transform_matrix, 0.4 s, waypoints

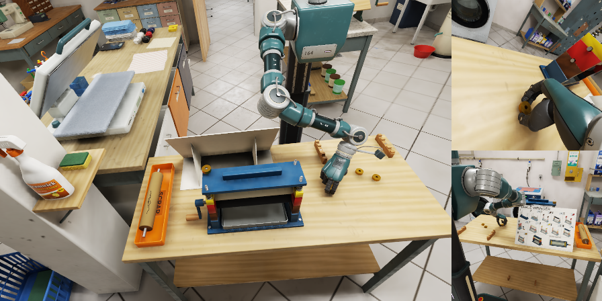R 528 32 835, 3 -1 -100, 75 -66 3, 24, tips 15 28 124, 23 66 125, 7 67 125, -10 40 64, -21 39 58. Base. Camera 1078 -307 1630, -70 -8 -71, -2 99 -10
matrix: 0.656 0.754 0.028 0.528 0.755 -0.656 -0.014 0.032 0.008 0.031 -0.999 0.835; gripper: 0.024; thumb: 0.015 0.028 0.124; index: 0.023 0.066 0.125; middle: 0.007 0.067 0.125; ring: -0.010 0.040 0.064; little: -0.021 0.039 0.058
base: 0.000 0.000 0.000

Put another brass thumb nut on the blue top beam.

matrix: 0.656 0.754 0.029 0.529 0.754 -0.656 -0.016 0.030 0.007 0.033 -0.999 0.867; gripper: 0.009; thumb: 0.015 0.031 0.123; index: 0.024 0.063 0.124; middle: 0.007 0.065 0.125; ring: -0.010 0.040 0.061; little: -0.021 0.040 0.054
